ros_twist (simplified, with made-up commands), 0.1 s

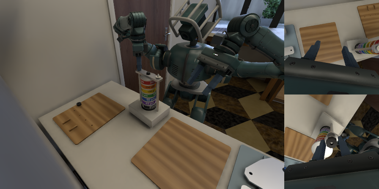R 375 -177 288, 0 0 -100, -86 -51 0, 36. L 492 128 321, 47 -34 -81, -59 -81 0, 63. Base. Camera 914 168 573, -69 -43 -59, -50 86 -4

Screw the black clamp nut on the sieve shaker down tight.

right_twist: {linear: {x: 0.000, y: 0.000, z: 0.000}, angular: {x: 0.00, y: 0.00, z: 2.02}}
right_gripper: {position: 0.036}
left_twist: {linear: {x: 0.000, y: 0.000, z: 0.000}, angular: {x: 0.00, y: 0.00, z: 0.00}}
left_gripper: {position: 0.063}
cmd_vel: {linear: {x: 0.000, y: 0.000}, angular: {z: 0.00}}
